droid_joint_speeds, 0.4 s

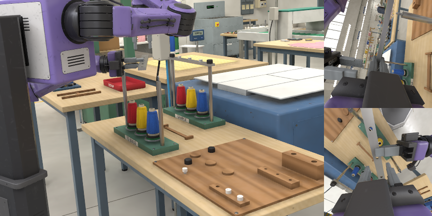R joints 84 22 111 91 -42 -140 -95, 501 -49 363, 0 0 -100, -58 81 0, 46. L joints 5 21 144 120 52 30 47, 466 -62 304, 51 -86 0, 0 0 -100, 10. Torso joints 839. Base. Camera -784 -1088 534, 77 58 -25, 59 -81 -6

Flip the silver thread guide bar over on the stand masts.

[0.01, -0.01, -0.01, -0.02, 0.00, 0.01, -0.01, 0.51, 0.00, 0.01, 0.00, 0.00, 0.02, 0.00, -0.01, 1.00, 0.000, 0.000, 0.000, 0.000]
